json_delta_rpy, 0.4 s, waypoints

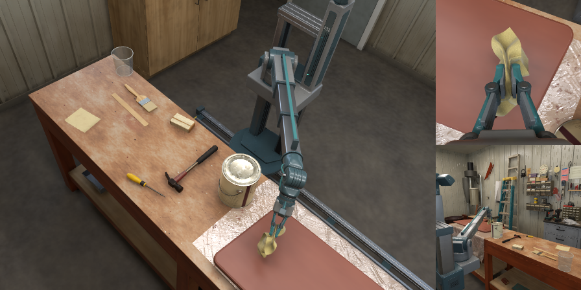R 880 610 1074, 55 24 -80, 39 -92 -1, 7. Base. Camera 1581 803 2383, -50 -37 -78, -68 72 9

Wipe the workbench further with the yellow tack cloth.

{"arm": {"position": {"x": -1.4, "y": -49.5, "z": 65.0}, "rotation": {"roll": -0.3, "pitch": 0.8, "yaw": -3.0}, "grip": 0.06}, "base": {"forward": 0.2, "left": 0.3, "turn_left": 0.0}}
